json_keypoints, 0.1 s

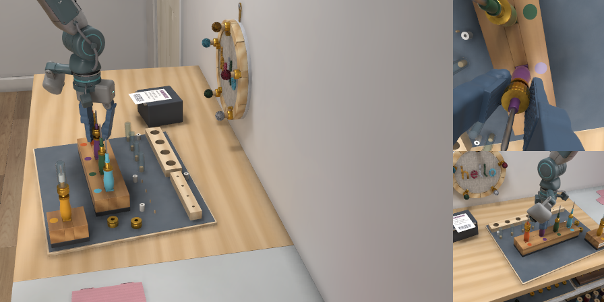R 448 283 117, 1 0 -100, -97 25 -1, 21. Base. Camera 625 -1000 822, 11 86 -51, 99 -10 4
{"arm": {"points": [446.7, 283.1, 236.9, 467.8, 278.2, 117.2, 428.5, 288.3, 116.7]}, "base": [0.0, 0.0, 0.000]}

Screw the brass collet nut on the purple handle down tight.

{"arm": {"points": [448.9, 286.7, 235.5, 456.7, 280.1, 115.5, 441.7, 294.1, 115.5]}, "base": [0.0, 0.1, 0.000]}
